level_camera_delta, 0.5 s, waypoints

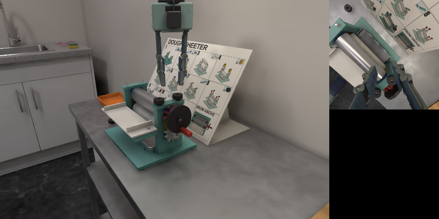R 16 165 598, 0 100 1, 99 0 10, 36. Base. Camera 1171, -1 40 92, 100 2 0

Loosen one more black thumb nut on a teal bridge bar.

R514502456499534500500 B500500500
